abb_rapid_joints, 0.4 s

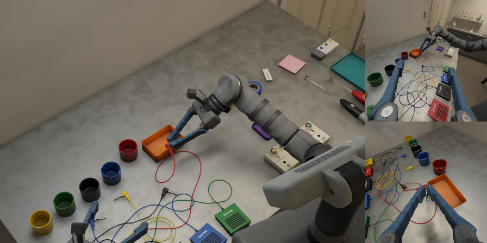R joints 48 11 -31 67 -133 98 -88, 636 22 86, 1 78 -62, 100 -6 -5, 4. L joints -32 40 43 137 -92 73 -63, 371 296 229, 60 -75 -29, -78 -63 2, 124. Camera -302 466 1364, 59 -30 -75, -44 -90 1
T_ROB_R: MoveAbsJ [48.3,10.8,-31.2,67.3,-133.0,97.6,-87.5], vmax, fine, tool0;
T_ROB_R: g_MoveTo 4.4;
T_ROB_L: MoveAbsJ [-31.6,40.4,43.3,136.8,-91.6,72.9,-63.3], vmax, fine, tool0;
T_ROB_L: g_MoveTo 124.0;

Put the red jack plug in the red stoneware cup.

T_ROB_R: MoveAbsJ [49.0,-1.3,-26.3,60.8,-142.6,84.6,-66.5], vmax, fine, tool0;
T_ROB_R: g_MoveTo 0.0;
